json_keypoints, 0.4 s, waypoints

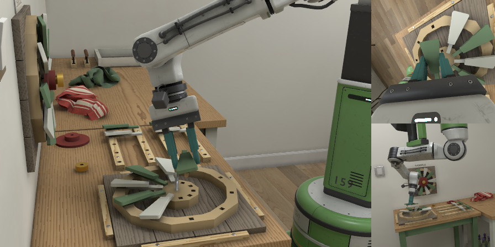R 818 -75 118, 2 34 -94, 65 -72 -24, 32. Base. Camera 1448 436 483, -73 -60 -33, -64 77 2
{"arm": {"points": [815.7, -115.0, 231.0, 801.3, -55.9, 124.3, 835.1, -93.7, 111.6]}, "base": [0.0, 0.0, 0.000]}

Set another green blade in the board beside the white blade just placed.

{"arm": {"points": [865.0, -74.2, 181.8, 847.8, -25.3, 72.5, 871.5, -42.2, 65.3]}, "base": [0.0, -0.1, 0.001]}
